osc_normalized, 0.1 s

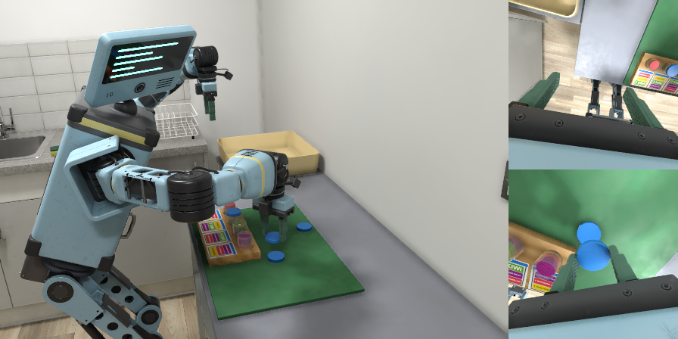R 476 -334 97, 1 0 -100, 61 -79 1, 48. L 398 216 327, 0 0 -100, 0 -100 0, 100. Base. Camera 170 -1415 717, 22 91 -35, 97 -25 -4

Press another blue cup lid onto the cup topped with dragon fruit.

[-0.099, 0.094, 0.042, 0.000, 0.000, 0.000, 0.22, 0.000, 0.000, 0.000, 0.000, 0.000, 0.000, -0.82, 0.000, 0.000, 0.000]
